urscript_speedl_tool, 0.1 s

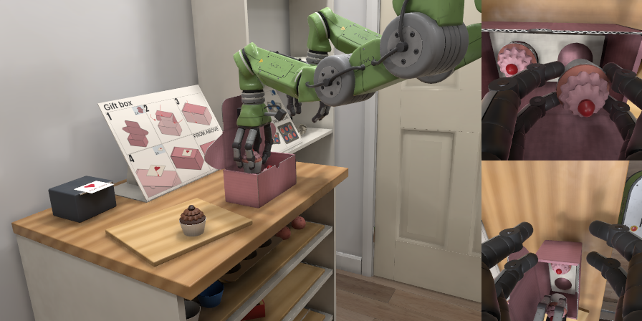R 181 228 1254, -18 98 11, 80 21 -56, 55, tips 18 -36 147, 18 35 147, -18 35 147, -18 -35 147. L 22 312 1094, 0 100 0, -57 0 -82, 37, tips 18 48 146, 18 -5 145, -18 -7 146, -18 48 146. Base. Camera 414, -2 28 96, 100 6 0

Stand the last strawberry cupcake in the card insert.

speedl(in_tool([0.000, 0.000, 0.000, 0.00, 0.00, 0.00]), a=5) # right
rq_move(143) # right
set_thumb([0.000, 0.000, 0.000]) # right
set_index([0.000, 0.000, 0.000]) # right
set_middle([0.000, 0.000, 0.000]) # right
set_ring([0.000, 0.000, 0.000]) # right
speedl(in_tool([0.001, 0.006, 0.114, 0.00, 0.00, 0.00]), a=5) # left
rq_move(188) # left
set_thumb([0.000, 0.000, 0.000]) # left
set_index([0.000, 0.000, 0.000]) # left
set_middle([0.000, 0.000, 0.000]) # left
set_ring([0.000, 0.000, 0.000]) # left
set_base([0.000, 0.000, 0.00])
